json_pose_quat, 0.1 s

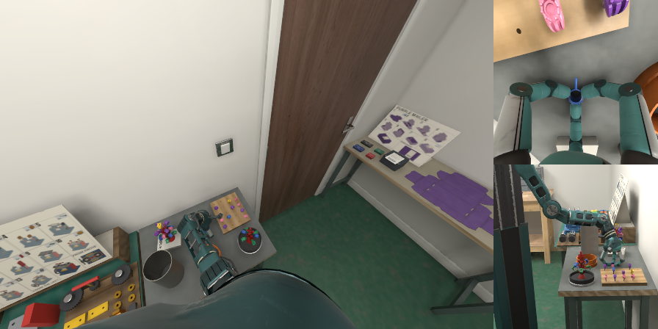R 360 349 -1, 0 0 -100, -100 -9 0, 19, tips 0 -18 136, 16 9 135, -15 9 136. Base. Head 20 47. Camera 105 27 880, 64 23 -73, 34 -94 0
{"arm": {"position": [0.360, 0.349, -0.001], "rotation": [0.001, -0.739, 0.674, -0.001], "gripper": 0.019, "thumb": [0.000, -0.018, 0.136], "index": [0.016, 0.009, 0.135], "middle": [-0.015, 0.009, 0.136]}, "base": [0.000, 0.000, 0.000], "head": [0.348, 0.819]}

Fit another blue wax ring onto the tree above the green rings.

{"arm": {"position": [0.360, 0.349, 0.006], "gripper": 0.005, "thumb": [0.000, -0.016, 0.135], "index": [0.012, 0.007, 0.134], "middle": [-0.012, 0.007, 0.134]}, "head": [0.350, 0.820]}
